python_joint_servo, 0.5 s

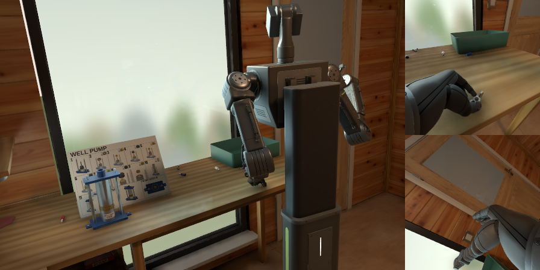R joints -12 25 58 131 77 -56 77, 399 -434 471, 75 65 12, 66 -74 -16, 81, tips 13 -10 103, 18 89 104, 3 90 105, -11 90 102, -24 88 86. L joints -46 7 -21 114 9 -20 27, 215 20 15, 7 -60 -80, -99 -11 0, 5, tips 13 -26 104, 13 -51 105, 5 -37 62, -8 -34 55, -18 -33 50. Torso joints 903. Base. Camera -1014 732 656, 91 -31 -26, -34 -94 -8
right.servo_j([-0.216, 0.430, 1.010, 2.291, 1.351, -0.982, 1.342])
right.gripper.move(0.081)
right.move_thumb(0.013, -0.010, 0.103)
right.move_index(0.018, 0.089, 0.104)
right.move_middle(0.003, 0.090, 0.105)
right.move_ring(-0.011, 0.090, 0.102)
right.move_little(-0.024, 0.088, 0.086)
left.servo_j([-0.800, 0.118, -0.370, 1.981, 0.149, -0.341, 0.475])
left.gripper.move(0.005)
left.move_thumb(0.013, -0.026, 0.104)
left.move_index(0.013, -0.051, 0.105)
left.move_middle(0.005, -0.037, 0.062)
left.move_ring(-0.008, -0.034, 0.055)
left.move_little(-0.018, -0.033, 0.050)
torso.move(0.903)
base.move(0.000, 0.000, 0.000)

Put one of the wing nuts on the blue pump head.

right.servo_j([-0.216, 0.431, 1.010, 2.291, 1.349, -0.982, 1.343])
left.servo_j([-0.791, 0.158, -0.344, 2.050, 0.180, -0.404, 0.494])
left.gripper.move(0.000)
left.move_thumb(0.013, -0.036, 0.102)
left.move_index(0.014, -0.042, 0.103)
left.move_middle(0.005, -0.037, 0.056)
left.move_ring(-0.008, -0.034, 0.051)
left.move_little(-0.017, -0.033, 0.047)
